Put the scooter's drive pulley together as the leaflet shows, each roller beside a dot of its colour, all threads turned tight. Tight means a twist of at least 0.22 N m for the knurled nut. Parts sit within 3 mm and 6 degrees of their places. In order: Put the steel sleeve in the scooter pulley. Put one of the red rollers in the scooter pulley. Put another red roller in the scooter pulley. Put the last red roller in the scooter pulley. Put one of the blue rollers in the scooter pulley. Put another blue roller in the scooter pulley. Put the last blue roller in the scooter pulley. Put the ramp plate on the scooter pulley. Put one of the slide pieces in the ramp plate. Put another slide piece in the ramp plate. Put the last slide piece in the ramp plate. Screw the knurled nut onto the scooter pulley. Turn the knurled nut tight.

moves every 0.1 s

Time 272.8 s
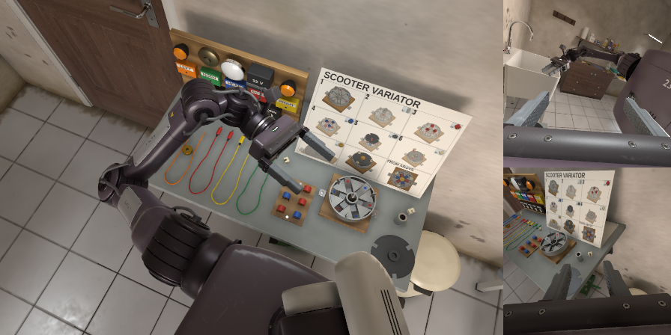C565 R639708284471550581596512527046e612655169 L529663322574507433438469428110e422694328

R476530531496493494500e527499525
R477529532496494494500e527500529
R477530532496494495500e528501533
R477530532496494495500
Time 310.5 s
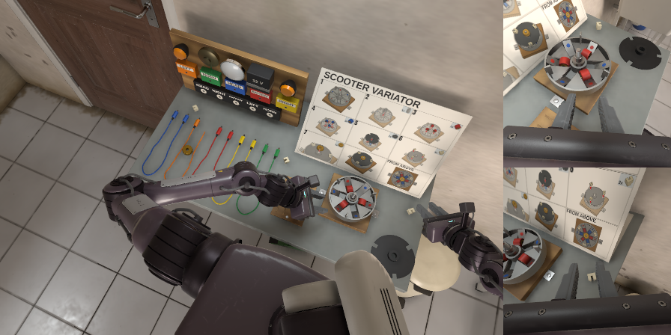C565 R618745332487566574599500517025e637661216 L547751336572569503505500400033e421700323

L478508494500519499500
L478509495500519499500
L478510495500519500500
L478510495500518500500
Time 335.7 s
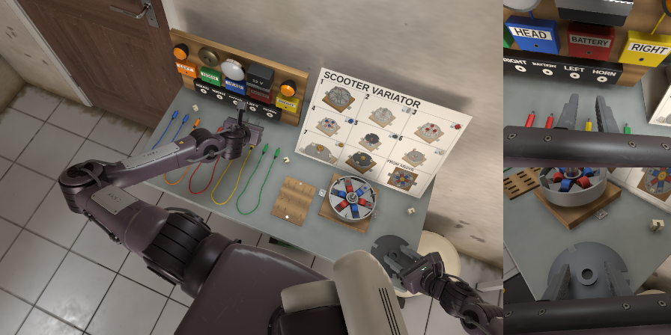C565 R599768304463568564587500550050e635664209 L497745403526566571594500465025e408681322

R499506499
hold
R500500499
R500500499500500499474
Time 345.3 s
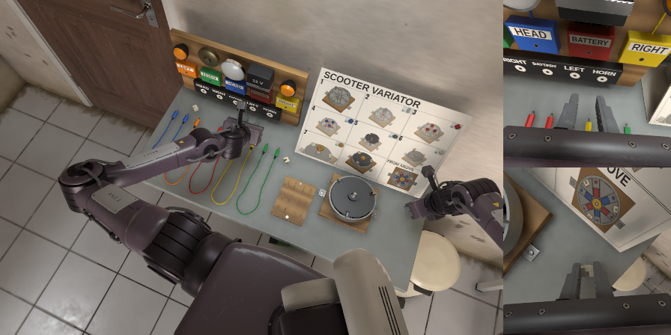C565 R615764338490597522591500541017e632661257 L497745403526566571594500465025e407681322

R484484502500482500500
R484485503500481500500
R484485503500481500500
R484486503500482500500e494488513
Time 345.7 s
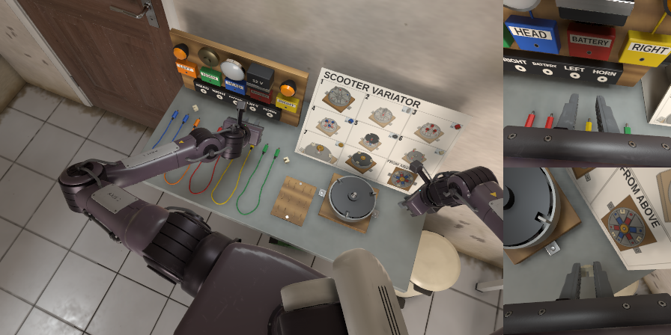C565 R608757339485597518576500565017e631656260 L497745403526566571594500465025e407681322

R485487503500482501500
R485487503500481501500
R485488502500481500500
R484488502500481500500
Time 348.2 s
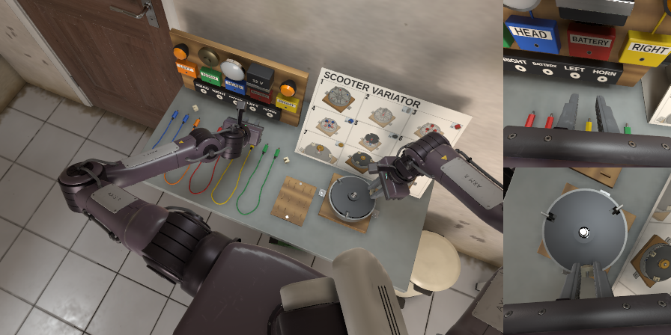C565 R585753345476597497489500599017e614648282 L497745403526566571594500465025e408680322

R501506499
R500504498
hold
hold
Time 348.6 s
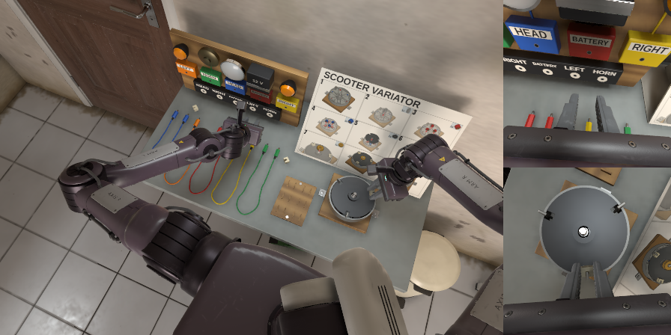C565 R585755345476597497489500599017e614649282 L497745403526566571594500465025e408680322

hold
hold
hold
R501500498
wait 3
R500499498500500500512
hold
hold
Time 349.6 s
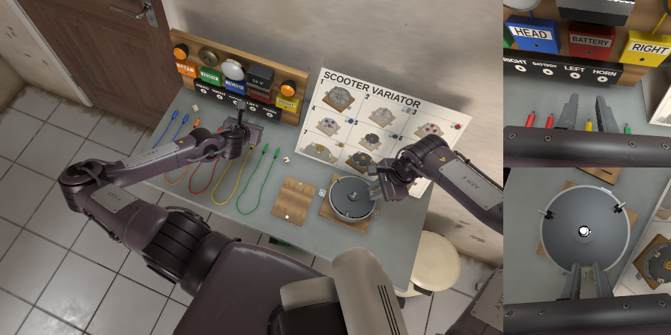C565 R585755345476597497489500599023e614649282 L497745403526566571594500465025e408680322

hold
hold
hold
R501496499 L495499501500502500510
R502489498 L486499506500505500500
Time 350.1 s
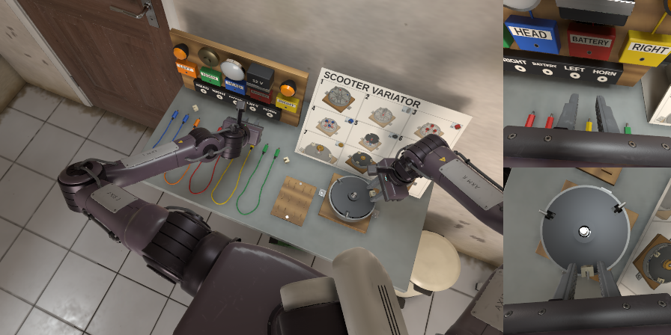C565 R585755345476597497489500599029e614649282 L496745403527566570593500464025e407679322

R505485497501503502500 L474500512500509500500
R510485495503510505500 L465502516499514500500
R514488493504514508500 L460504518499516501500
R517491491504516509500 L460504519500516501500
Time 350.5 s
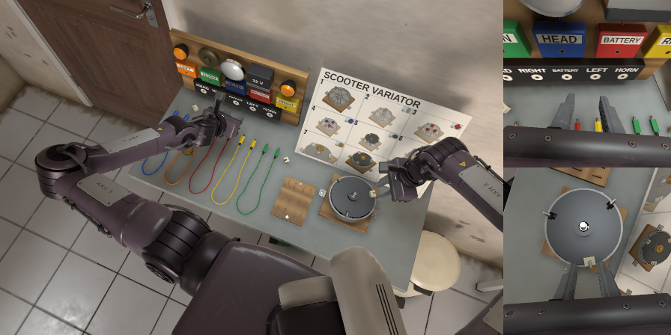C565 R589749344470595504502496600029e622647273 L482747411539567563585500447035e403662324

R518493492504516509500 L460507519500517500500
R518494492504516509500 L459510519499517500500
R517495492504516509500 L458512519499516501500
R516495492504516509500 L459514518500516501500
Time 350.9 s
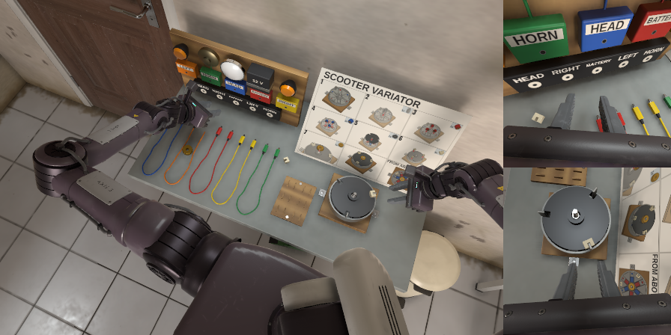C565 R597746341460590519527492596029e631651258 L464751420553568551569500427035e403663324

R515496493504514508500 L465514515500514500500
R513497494503511507500 L474511511499510500500
R511498495503509506500 L479510509499509500500
R510498495503508505500 L480510508500508500500
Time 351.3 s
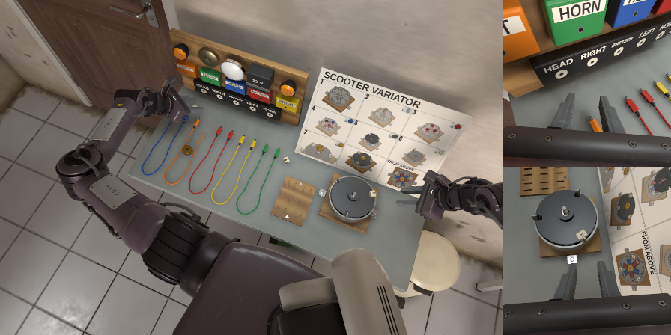C565 R602745339455584530544492590029e636654247 L452757426561568541556500417035e410676328

R510499494502509505500 L483509507500507501500
R511498495503510506500 L485509504500506501500
R512499494503511507500 L488505505500505500500
R514499493503513507500 L492499504501503501500e529501522
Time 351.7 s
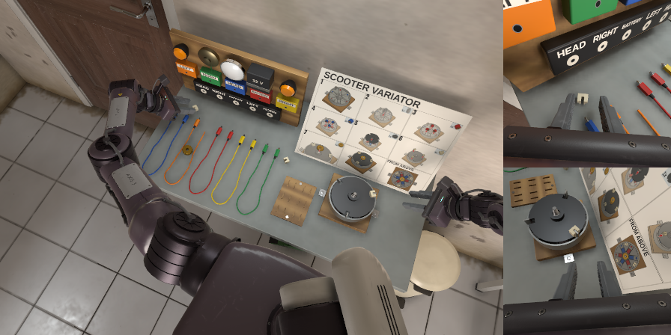C565 R607745337453578541559493580029e637657238 L444762429566568533546498411035e423679340

R516499492504515508500 L496495502e513500510
R517499491505515509500 Le504501503
R517500491504515509500
R513500494503513507500
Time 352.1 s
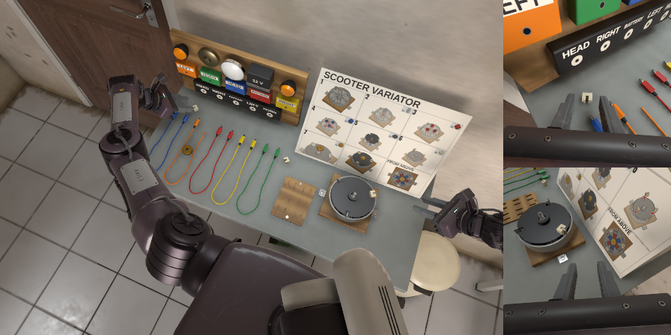C565 R615745333455569556577498564029e638661226 L443761430565568533545500411035e426679342

R510500496503510505500 L501499499
R506500497502505503500
hold
hold
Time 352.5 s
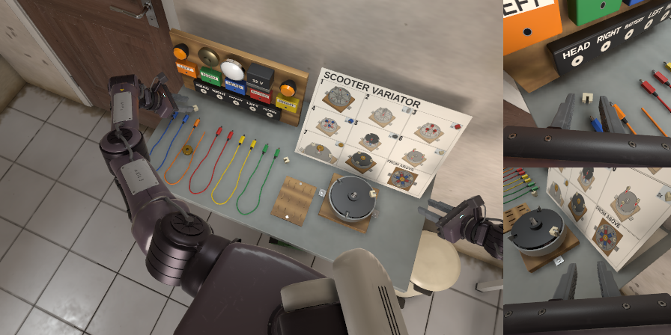C565 R617745332457566562582500557029e638662222 L443761431565568533545500411035e426679342

hold
hold
L501498497
R500500499 L501498496
hold
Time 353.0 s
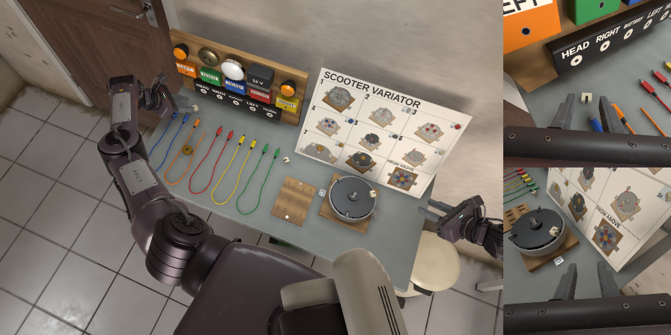C565 R617745332457566562582500557029e638662222 L443761430565568533545500411035e426679342

hold
R500499499 L505503500e505502503
L509508502e510504505
L511511503e516506508
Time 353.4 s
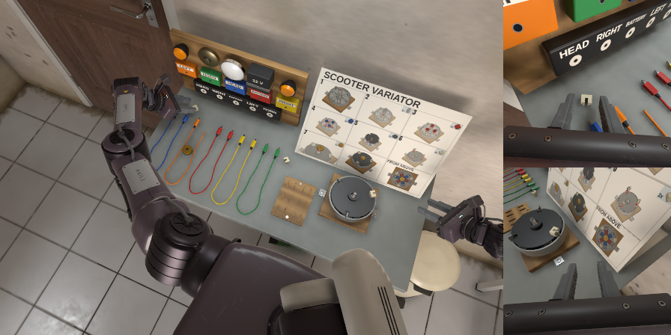C565 R617745332457566562582500557029e638662222 L445764431565568533545500411035e427680342

L511511503e519508508
L508508502500500500500e514506506
L505504500e507503503
Le504502500
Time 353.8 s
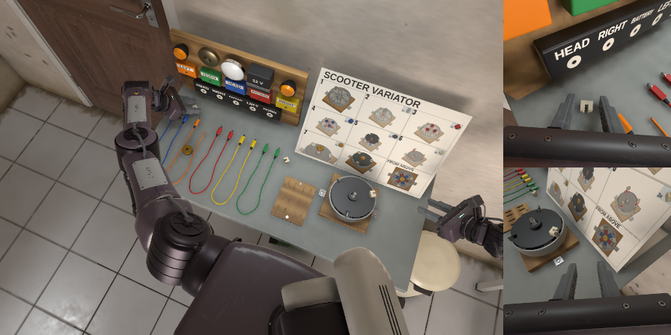C565 R617745333457566562582500557029e638662222 L448768433565568533545500411035e432682344

hold
L500499498
L501499498500500500478
hold
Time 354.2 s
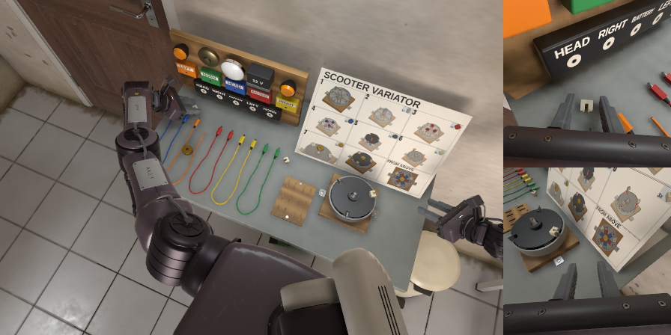C565 R617745333457566562582500557029e638662222 L448768433565568533545500411035e433682345

L501498498
hold
hold
hold
L501497498
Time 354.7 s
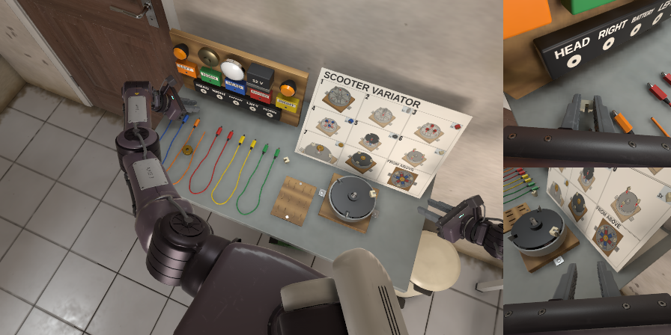C565 R617745333457566562582500557029e638662222 L448768433565568533545500411017e433682345

L502491497500500500495e487494495
L504484493500501500500e474488489
L510480482500505500500e468486484
L520478471500510500500e469485481
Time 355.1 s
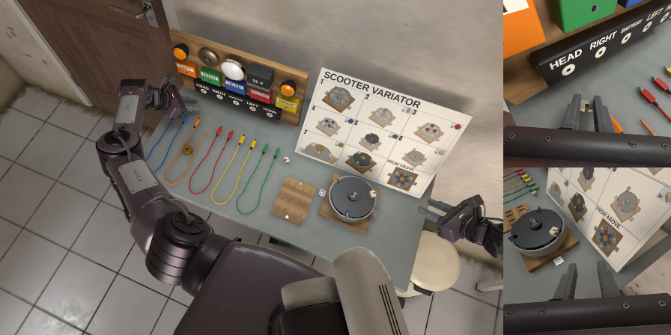C565 R617745333457566562582500557029e638662222 L451763430566568531542500409017e422678340

L529480463500513500500e472483482
L535483459500515499500
L538485457500516499500
L539487458500516499500
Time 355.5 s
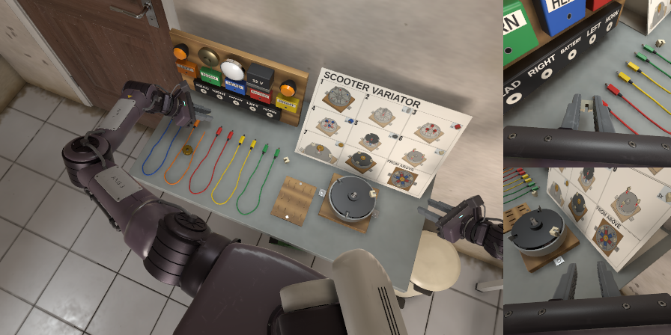C565 R617745332457566562582500557029e638662222 L464755413571568516522500402017e411670332

R500500499 L540488459500516500500
L540488460500516500500
L540489462499515500500
L542490464499515499500
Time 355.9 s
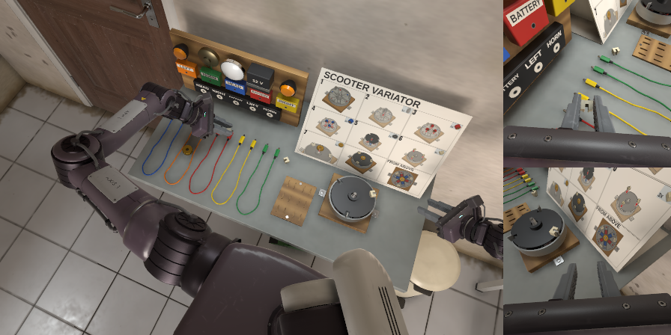C565 R617745333457566562582500557029e638662222 L482750396573569499499500400017e409666331

L543491465500516499500
L543491467500516500500
L544492468500516500500
L545493469500516500500
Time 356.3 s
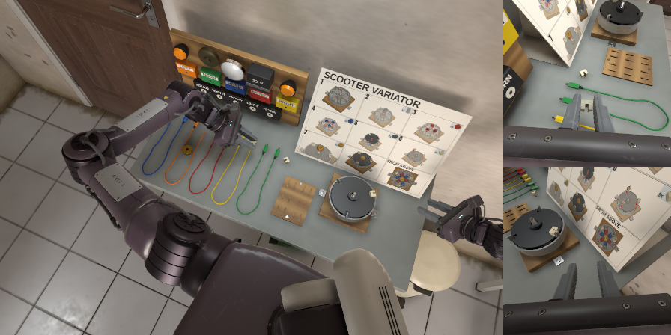C565 R617745333457566562582500557029e638662222 L501747382571568481474500403017e413670335

L545494471500515500500
L546495473500515500500
L547496474500515500500
L547497476500515500500
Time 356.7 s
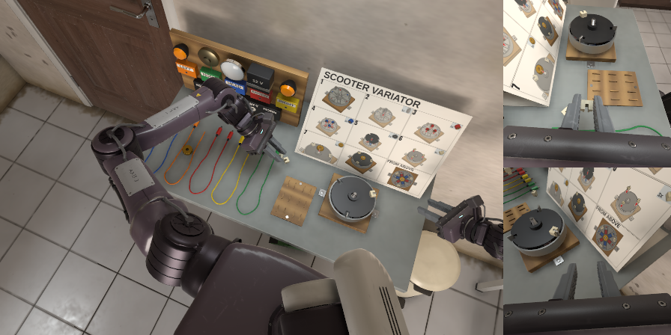C565 R617745333457566562582500557029e638662222 L522745370564568465453500412017e425677342

L547497477500515500500
L548498478500515500500
L549499479500514500500e553496522
L548500481500514500500e556488520
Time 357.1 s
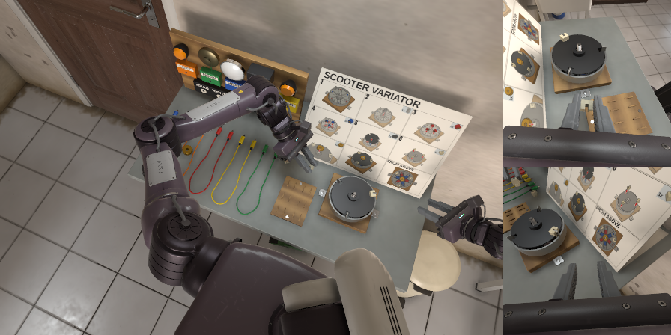C565 R617745333457566562582500557029e638662222 L544745360555568451434499425017e446679351

L547502484501514499500e562486517
L545505485500513499500e564482511
L533506490500509500500e551484504
L518507494501505500500e533492501
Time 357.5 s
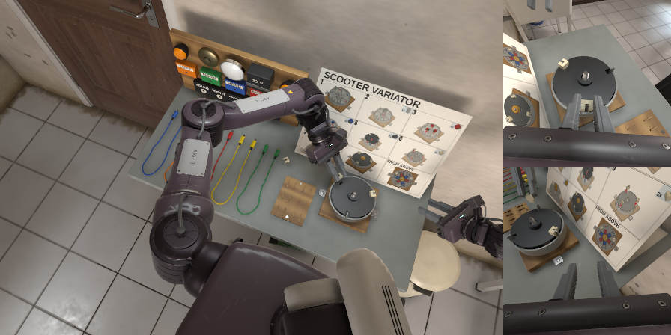C565 R618745332457566562582500557029e638662222 L563747354544568441421499439017e471672356

L506505497
hold
hold
hold
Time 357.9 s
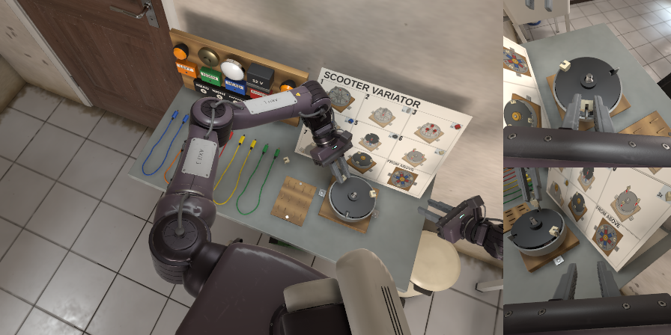C565 R617745332457566562582500557029e638662222 L565748354544568441420500441017e474672356

hold
hold
L498500499
L497500500
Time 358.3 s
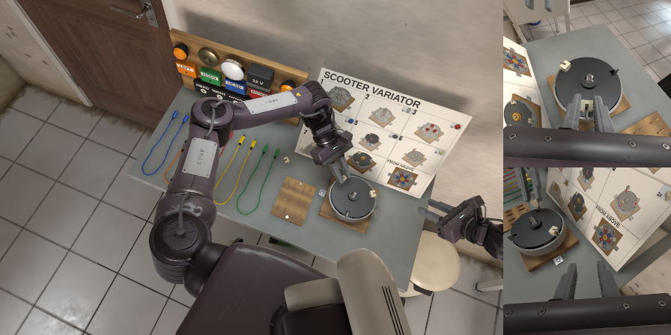C565 R618745332457566562582500557029e638662222 L565748354544568441420500441017e474672356

hold
hold
hold
L499501499
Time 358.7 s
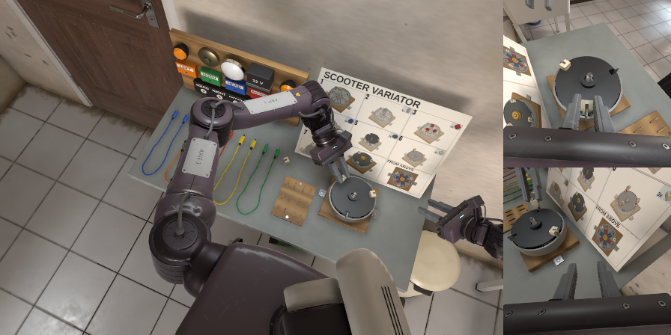C565 R618745332457566562582500557029e638662222 L565749354544568441420500440017e474672356

L499503498
L499505498500501500500e507496499
L498506499e508496500
L498505500e506498499
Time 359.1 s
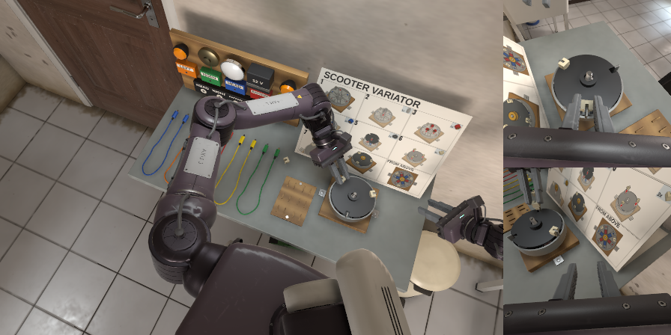C565 R617745332457566562582500557029e638662222 L565750354543568440419500441017e475671356

L498507500e505500499
L498510501e506501499
L499507500e506501499
L499503500e504501498
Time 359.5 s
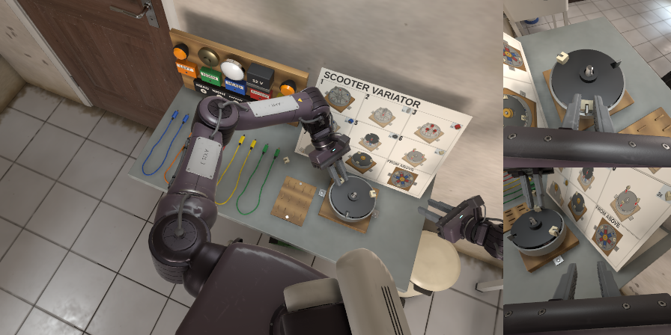C565 R618745332457566562582500557029e638662222 L564754354543568440419500441017e476671356

Le503500499
hold
hold
L499499500500500500512
hold
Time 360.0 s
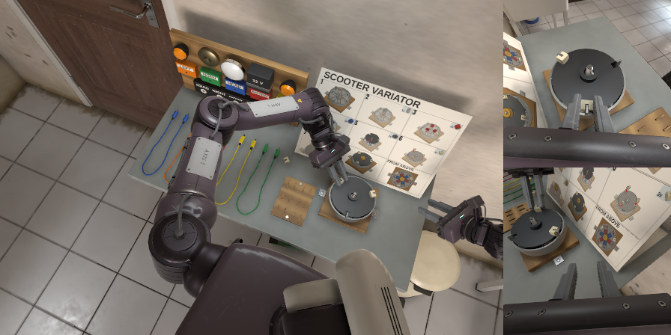C565 R618745332457566562582500557029e638662222 L564754354543568441419500441017e476671356

hold
hold
L499498499
L498493499
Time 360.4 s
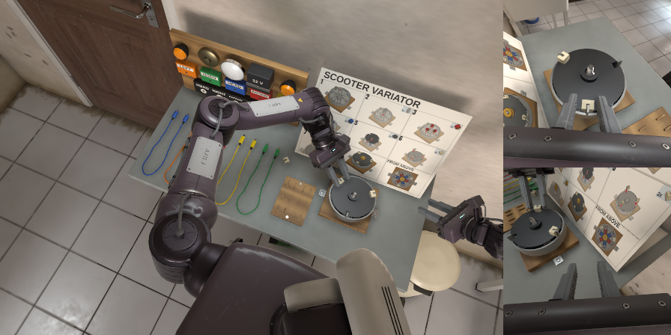C565 R618745332457566562582500557029e638662222 L565754354543568441419500441029e476671356

L496487500500498500500e494490503
L491486504500493500500
L485489508500487500506
L481494510500483500500
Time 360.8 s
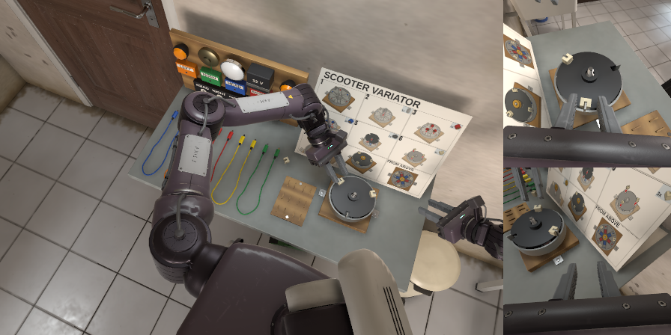C565 R618745332457565562582500557029e638662222 L561749356549569446426500433029e466668357

L480498512500482499500
L480501512500482499500
L481503512500483500500
L481504512500483500500
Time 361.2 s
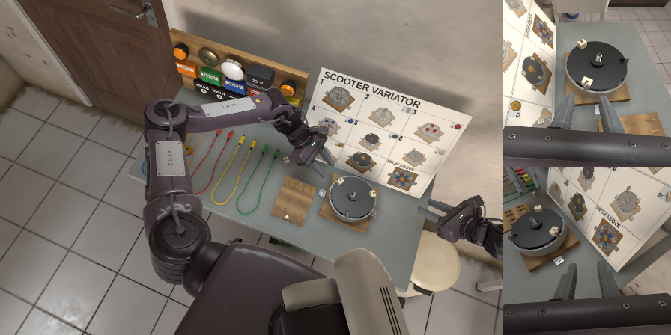C565 R617745332457566562582500557029e638662222 L553749362562568461447500415035e447671354

L481504512500482500500
L481504512500482500500
L481505511500482500500
L481506512500482500500
